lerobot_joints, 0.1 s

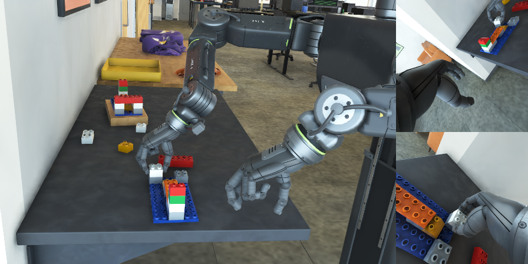R joints 95 29 -121 102 45 -61 101, 554 -101 42, 0 -1 -100, 99 -12 0, 28, tips 11 17 104, 20 57 105, 4 57 105, -9 36 47, -19 35 43. L joints 101 79 -109 127 71 -48 27, 455 259 144, 0 -1 -100, -89 46 0, 51, tips 12 -7 104, 20 -71 105, 5 -72 105, -8 -34 55, -18 -33 50. Torso joints 715. Base. Camera 724 753 465, -29 -89 -35, -96 28 7
{"right_j1.pos": 94.6, "right_j2.pos": 28.6, "right_j3.pos": -121.3, "right_j4.pos": 102.0, "right_j5.pos": 45.1, "right_j6.pos": -61.1, "right_j7.pos": 101.0, "right_grip.pos": 34, "right_thumb_x.pos": 11.2, "right_thumb_y.pos": 17.0, "right_thumb_z.pos": 104.2, "right_index_x.pos": 19.8, "right_index_y.pos": 57.3, "right_index_z.pos": 105.2, "right_middle_x.pos": 4.2, "right_middle_y.pos": 57.4, "right_middle_z.pos": 105.0, "right_ring_x.pos": -8.5, "right_ring_y.pos": 36.4, "right_ring_z.pos": 47.3, "right_little_x.pos": -18.7, "right_little_y.pos": 34.8, "right_little_z.pos": 42.7, "left_j1.pos": 101.2, "left_j2.pos": 79.2, "left_j3.pos": -109.2, "left_j4.pos": 126.6, "left_j5.pos": 70.8, "left_j6.pos": -47.7, "left_j7.pos": 27.1, "left_grip.pos": 64, "left_thumb_x.pos": 12.4, "left_thumb_y.pos": -7.4, "left_thumb_z.pos": 104.0, "left_index_x.pos": 20.1, "left_index_y.pos": -71.2, "left_index_z.pos": 105.0, "left_middle_x.pos": 4.9, "left_middle_y.pos": -71.6, "left_middle_z.pos": 104.7, "left_ring_x.pos": -8.3, "left_ring_y.pos": -33.7, "left_ring_z.pos": 55.5, "left_little_x.pos": -17.6, "left_little_y.pos": -33.0, "left_little_z.pos": 49.7, "t1.pos": 715.1, "forward.pos": 0.0, "left.pos": 0.0, "turn_left.pos": 0.0}

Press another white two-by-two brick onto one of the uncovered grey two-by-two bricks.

{"right_j1.pos": 98.3, "right_j2.pos": 29.9, "right_j3.pos": -122.1, "right_j4.pos": 104.6, "right_j5.pos": 47.5, "right_j6.pos": -61.0, "right_j7.pos": 99.9, "right_grip.pos": 37, "right_thumb_x.pos": 11.3, "right_thumb_y.pos": 16.0, "right_thumb_z.pos": 104.2, "right_index_x.pos": 19.8, "right_index_y.pos": 59.3, "right_index_z.pos": 105.2, "right_middle_x.pos": 4.2, "right_middle_y.pos": 59.4, "right_middle_z.pos": 105.0, "right_ring_x.pos": -8.6, "right_ring_y.pos": 36.6, "right_ring_z.pos": 47.1, "right_little_x.pos": -18.5, "right_little_y.pos": 34.9, "right_little_z.pos": 42.6, "left_j1.pos": 100.7, "left_j2.pos": 67.6, "left_j3.pos": -111.5, "left_j4.pos": 129.0, "left_j5.pos": 58.5, "left_j6.pos": -50.0, "left_j7.pos": 47.9, "left_grip.pos": 64, "left_thumb_x.pos": 12.5, "left_thumb_y.pos": -7.1, "left_thumb_z.pos": 104.0, "left_index_x.pos": 20.1, "left_index_y.pos": -71.4, "left_index_z.pos": 105.0, "left_middle_x.pos": 4.8, "left_middle_y.pos": -71.7, "left_middle_z.pos": 104.7, "left_ring_x.pos": -8.4, "left_ring_y.pos": -33.7, "left_ring_z.pos": 55.5, "left_little_x.pos": -18.1, "left_little_y.pos": -33.2, "left_little_z.pos": 49.3, "t1.pos": 714.0, "forward.pos": -0.1, "left.pos": 0.1, "turn_left.pos": 0.0}
